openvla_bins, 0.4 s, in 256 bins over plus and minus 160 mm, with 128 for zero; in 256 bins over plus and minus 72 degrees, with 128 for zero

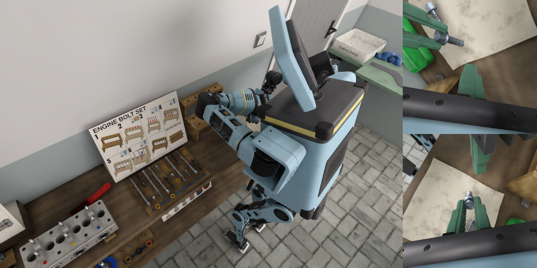R 313 -133 1342, -40 85 34, -91 -38 -13, 16. L 264 -84 1308, -15 31 94, -11 94 -33, 0. Base. Camera 1002, 7 -65 -76

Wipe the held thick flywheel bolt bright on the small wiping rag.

143 129 142 144 75 121 1 136 134 140 118 111 93 1 128 128 128
